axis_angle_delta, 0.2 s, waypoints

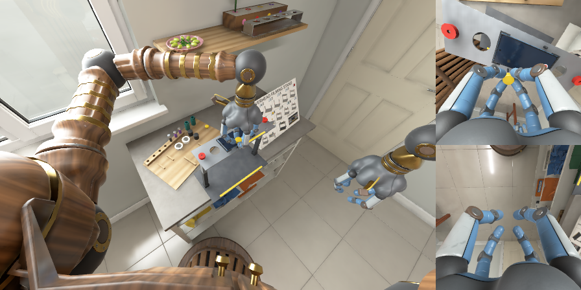R 426 -410 249, 0 0 -100, 100 2 0, 38, tips 0 -29 179, 28 0 179, 0 29 178, -28 0 179. L 514 18 329, 0 0 -100, 91 41 0, 19, tips 0 19 177, 19 -1 176, -2 -19 176, -19 2 177. Base. Camera 109 13 809, 60 13 -79, 21 -98 0

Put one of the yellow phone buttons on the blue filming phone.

right position: 0.0 0.0 0.0; gripper: 3.8; thumb: 0.0 0.0 0.0; index: 0.1 0.0 0.0; middle: 0.0 -0.1 -0.1; ring: 0.1 0.0 0.0
left position: 0.0 0.1 -0.6; gripper: 0.4; thumb: 0.1 -2.4 -1.6; index: -3.5 -0.1 -2.5; middle: 0.1 3.5 -2.5; ring: 3.6 0.0 -2.6
base: 0.0 0.0 0.0
